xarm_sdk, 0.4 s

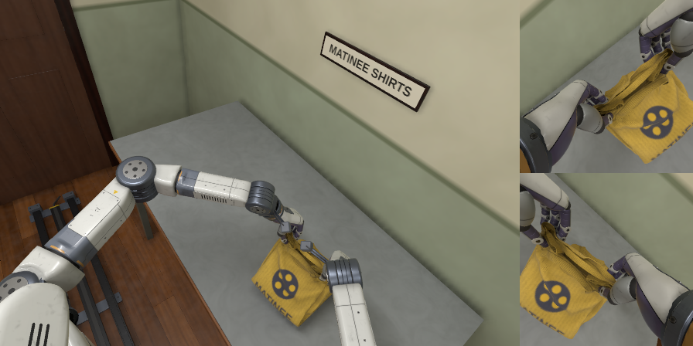R 675 -100 199, -9 14 -99, 98 19 -7, 5, tips 17 38 124, 21 58 126, 4 58 125, -13 52 121, -28 54 109. L 674 48 200, -11 -14 -98, -97 24 7, 6, tips 15 -40 122, 21 -60 124, 4 -62 124, -13 -58 122, -28 -60 109. Base. Camera 202 -247 1026, 51 49 -71, 74 -66 8
right.set_servo_cartesian([674.5, -99.8, 198.8, -176.2, -9.0, 100.5])
right.set_gripper_position(43)
right.move_thumb(16.5, 38.0, 123.9)
right.move_index(21.5, 57.8, 125.6)
right.move_middle(3.6, 57.8, 125.0)
right.move_ring(-12.6, 52.2, 121.1)
right.move_little(-27.9, 54.1, 109.4)
left.set_servo_cartesian([673.8, 48.3, 199.5, 176.0, -9.3, -103.2])
left.set_gripper_position(53)
left.move_thumb(15.1, -39.8, 121.6)
left.move_index(20.5, -59.8, 124.3)
left.move_middle(3.9, -61.8, 123.9)
left.move_ring(-12.7, -58.4, 121.6)
left.move_little(-27.9, -59.6, 108.9)
base.move(0.0, 0.0, 0.0)

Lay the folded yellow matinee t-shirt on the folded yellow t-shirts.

right.set_servo_cartesian([691.9, -99.4, 187.9, -175.0, -9.0, 100.3])
right.set_gripper_position(0)
right.move_thumb(15.3, 43.5, 122.1)
right.move_index(21.2, 53.5, 124.3)
right.move_middle(3.8, 56.7, 124.8)
right.move_ring(-12.6, 52.7, 121.1)
right.move_little(-27.8, 54.0, 109.4)
left.set_servo_cartesian([691.2, 48.8, 188.8, 175.1, -9.6, -103.1])
left.set_gripper_position(0)
left.move_thumb(15.9, -44.6, 119.8)
left.move_index(20.3, -54.8, 122.7)
left.move_middle(3.9, -61.4, 124.0)
left.move_ring(-12.7, -58.2, 121.5)
